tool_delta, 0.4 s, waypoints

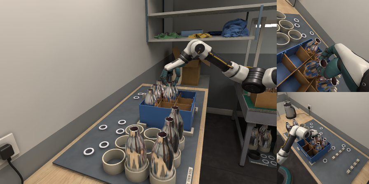R 155 286 850, -11 99 0, -99 -11 6, 26, tips 14 25 124, 23 65 125, 6 67 125, -10 43 56, -22 42 51. Base. Camera 1409, -2 36 93, 100 5 0

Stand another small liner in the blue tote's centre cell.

R501498520500500500485t501518495i499491497m500491497r500500500l500500500 B500500500
